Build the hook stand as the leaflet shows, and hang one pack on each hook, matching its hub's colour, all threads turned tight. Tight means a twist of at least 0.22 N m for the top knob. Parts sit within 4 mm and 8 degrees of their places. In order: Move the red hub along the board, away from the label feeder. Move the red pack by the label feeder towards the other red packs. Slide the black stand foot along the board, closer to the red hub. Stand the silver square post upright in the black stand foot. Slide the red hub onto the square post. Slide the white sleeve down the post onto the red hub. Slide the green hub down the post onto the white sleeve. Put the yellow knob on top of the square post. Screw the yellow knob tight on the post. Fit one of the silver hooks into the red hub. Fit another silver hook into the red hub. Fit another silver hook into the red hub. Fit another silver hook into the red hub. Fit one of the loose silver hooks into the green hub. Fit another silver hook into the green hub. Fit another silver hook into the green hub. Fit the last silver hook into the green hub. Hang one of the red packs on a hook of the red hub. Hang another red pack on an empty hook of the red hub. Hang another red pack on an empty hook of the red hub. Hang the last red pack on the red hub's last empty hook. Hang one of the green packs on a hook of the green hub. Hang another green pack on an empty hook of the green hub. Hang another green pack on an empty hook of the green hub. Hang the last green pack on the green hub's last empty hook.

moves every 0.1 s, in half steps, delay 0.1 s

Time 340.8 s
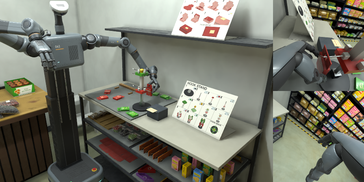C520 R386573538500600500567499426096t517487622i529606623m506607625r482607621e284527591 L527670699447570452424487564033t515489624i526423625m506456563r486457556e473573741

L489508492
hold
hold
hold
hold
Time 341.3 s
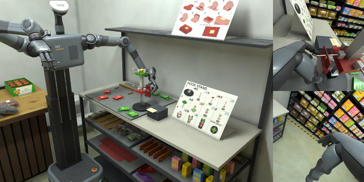C520 R386573539500600500567499426096t517487622i529606623m506607625r482607621e284527591 L525671697447570452424487564033t515489624i526423625m506456563r486457556e473573741

hold
L500502500t502494500i500505499
L500504500t499500500i500501500
L500504500t500501500i500499500
L500504500t499502500i500499500
Lt500502500i500498500
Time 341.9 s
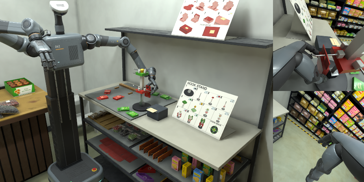C520 R386573539501600500567499426096t517487622i529606623m506607625r482607621e284527591 L525672697447570452424487564036t515491624i526422625m506456563r486457556e473574741

L503502502t500502500i500497500
L515500514t501507500i501490500m500501504r500501504
L527498525t501509500i501488500m500500506r500502506
L533498532t501506500m500499507r500502508
L535498533497500498500m500500506
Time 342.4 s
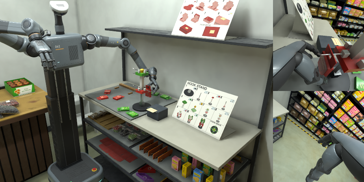C520 R386573538501600500567499426096t517487622i529606623m506607625r482607621e284527591 L529672701447570452424487564049t516499624i527411625m506456568r487459561e473579739

L534496538488504489500t501500500m500500505r500500504
L529490544477506478500m500500504
L510484550465504464500e472568507
L491480556456500452500r500500501e470546523
L472478561452494447500e470520540
